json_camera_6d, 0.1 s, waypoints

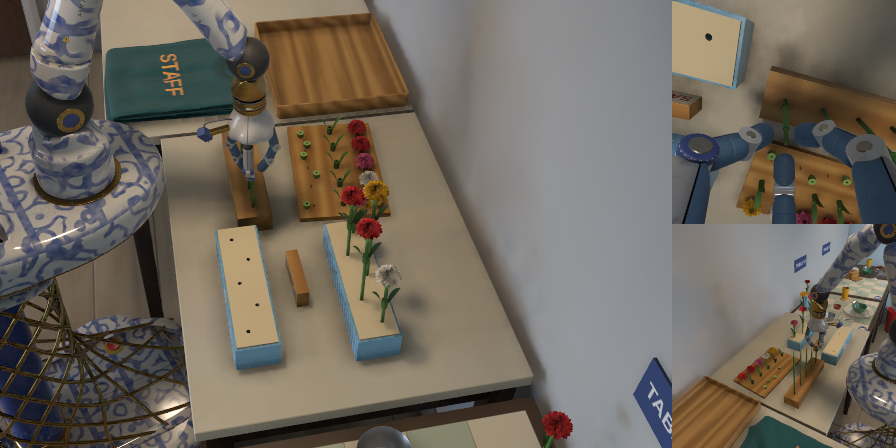R -161 -108 1595, -4 69 72, 4 -72 70, 20, tips 0 -18 146, 16 9 146, -16 9 147. Base. Camera 1225, 4 -70 -72
{"arm": {"position": [-0.161, -0.108, 1.595], "rotation": [-0.998, -0.063, -0.001, 0.045, -0.717, 0.695], "gripper": 0.020, "thumb": [0.000, -0.018, 0.146], "index": [0.016, 0.009, 0.146], "middle": [-0.016, 0.009, 0.147]}, "base": [0.000, 0.000, 0.000]}

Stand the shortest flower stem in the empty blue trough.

{"arm": {"position": [-0.164, -0.087, 1.618], "rotation": [-0.998, -0.062, -0.001, 0.044, -0.718, 0.695], "gripper": 0.014, "thumb": [0.000, -0.014, 0.145], "index": [0.011, 0.006, 0.144], "middle": [-0.010, 0.006, 0.145]}, "base": [0.000, 0.000, 0.001]}
